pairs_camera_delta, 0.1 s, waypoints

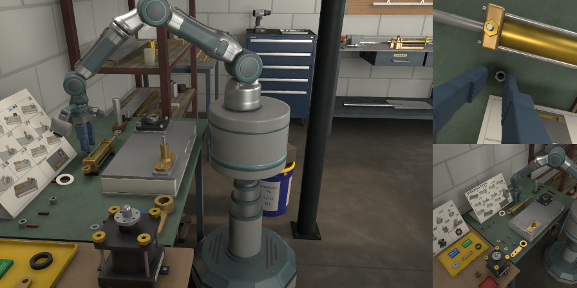R -494 12 1374, 1 91 42, -13 42 -90, 28. Base. Camera 1441, 0 -91 -41

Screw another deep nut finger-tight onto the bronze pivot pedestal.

position x=+0 y=+10 z=+2 | base forward=+1 left=+0 turn_left=+0.0
